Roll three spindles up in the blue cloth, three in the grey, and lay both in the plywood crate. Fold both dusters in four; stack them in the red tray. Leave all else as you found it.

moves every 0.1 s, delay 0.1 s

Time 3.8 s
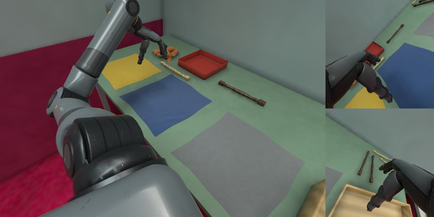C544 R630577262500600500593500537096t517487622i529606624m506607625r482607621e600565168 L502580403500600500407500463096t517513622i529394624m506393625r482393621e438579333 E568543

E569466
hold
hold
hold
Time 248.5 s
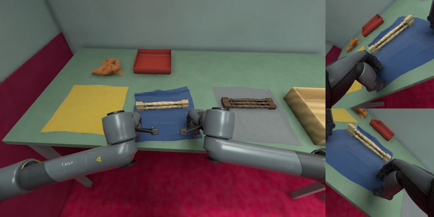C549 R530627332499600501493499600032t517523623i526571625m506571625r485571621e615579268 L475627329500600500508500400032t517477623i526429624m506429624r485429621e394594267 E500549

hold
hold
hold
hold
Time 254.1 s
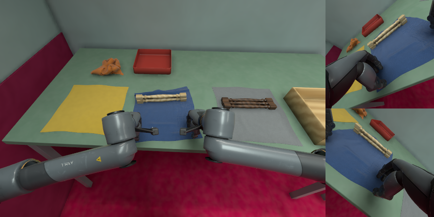C549 R530627332499600501493499600032t517523623i526571625m506571625r485571621e615579268 L475627329500600500508500400032t517477623i526429624m506429624r485429621e394594267 E500549

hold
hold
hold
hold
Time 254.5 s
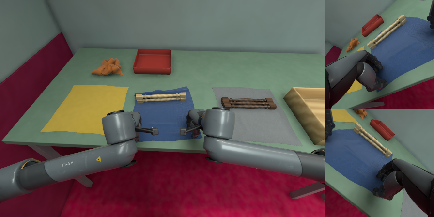C549 R530627332499600501493499600032t517523623i526571625m506571625r485571621e615579268 L475627329500600500508500400032t517477623i526429624m506429624r485429621e394594267 E500549

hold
R504498501 L500496503t500506500i500495500m500494500r500495500
R509495502 L501492506500501500500t500509500i501491500m500490500r499491500
R516491503 L504487513m500492500
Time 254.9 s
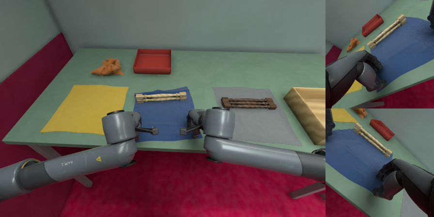C549 R531626333499600501493499600032t517523623i526571625m506571625r485571621e615579268 L475626329500600500508500400034t517478623i526428624m506428624r485428621e395594268 E500549

R522487505 L507483520
R525487506 L511482527500501500500t500502500
R526489505 L515483532
R524491504e511475487 L518487535500501500500e521493529
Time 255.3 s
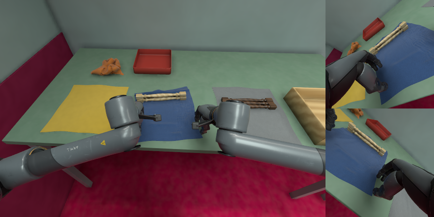C549 R539622335499600501493499600032t517523623i526571625m506571625r485571621e620571263 L478619338500600500506500400049t517486623i527420624m506420625r484420621e399593275 E500549

R521493504e509477489 L520490537501502500500e522491528
R518495503 L520494538
R514496502 L519496538500501499500
R509497502 L517499539500501499500
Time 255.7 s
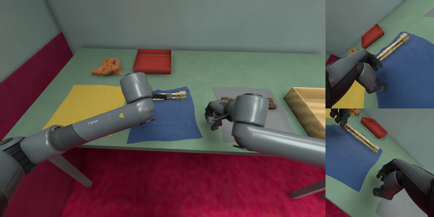C549 R549618336499600501493499600032t517523623i526571625m506571625r485571621e624561258 L486615354500600500504500400050t517486623i527420624m506420625r484420621e409590287 E500549

R506499501 L516501540
L515503541
R501500500 L515504541
L513505537
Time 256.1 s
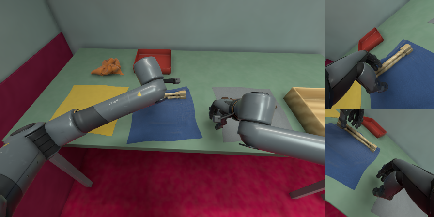C549 R552618337499600501493499600032t517523623i526571625m506571625r485571621e625558256 L494615371500600499503499400050t517486623i527420624m506420625r484420621e420586296 E500549

L511504531e520489512
L507503522
L504501513
L501501506
